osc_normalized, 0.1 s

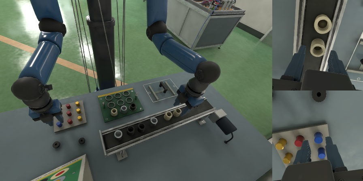R 435 -266 65, 0 0 -100, 13 -99 0, 32. L 530 289 146, 1 -1 -100, -99 -13 0, 46. Base. Camera 754 -46 614, -59 26 -76, 26 96 12

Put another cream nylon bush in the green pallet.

[0.000, 0.000, 0.000, 0.000, 0.000, 0.000, 0.32, 0.000, -0.003, -0.052, 0.000, 0.000, 0.000, 0.01, 0.000, 0.000, 0.000]
